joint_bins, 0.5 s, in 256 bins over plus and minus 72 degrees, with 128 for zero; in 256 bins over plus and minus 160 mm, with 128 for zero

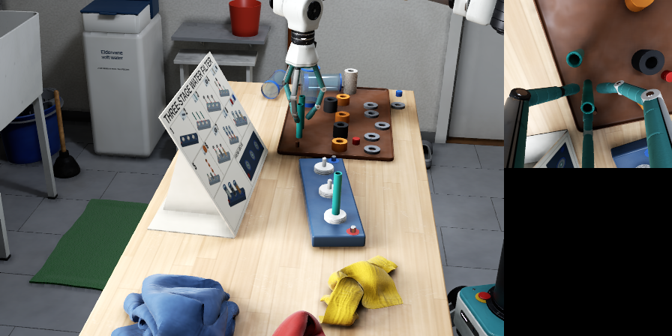R joints 105 55 -102 88 -85 86 94, 579 -290 887, 0 0 -100, -47 88 0, 29, tips 0 -21 200, 19 11 200, -18 11 200. Torso joints 280. Base. Camera 1021 1438 1642, -16 -88 -46, -98 18 0

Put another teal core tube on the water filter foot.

128 128 128 128 128 128 128 22 128 134 128 122 125 128 134 124 128 128 128 128 128
